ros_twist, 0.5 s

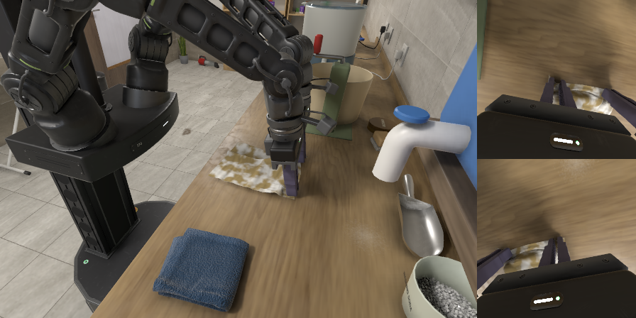R 624 -127 896, 20 6 -98, 1 -100 -6, 8. L 623 10 896, 21 -7 -98, -1 -100 6, 14. Camera 648 -600 1296, -25 78 -58, 95 32 2

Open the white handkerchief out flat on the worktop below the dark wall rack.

right_twist: {linear: {x: 0.000, y: -0.022, z: -0.001}, angular: {x: -0.10, y: -0.01, z: -0.02}}
right_gripper: {position: 0.029}
left_twist: {linear: {x: 0.000, y: 0.022, z: -0.001}, angular: {x: 0.11, y: 0.01, z: 0.02}}
left_gripper: {position: 0.028}
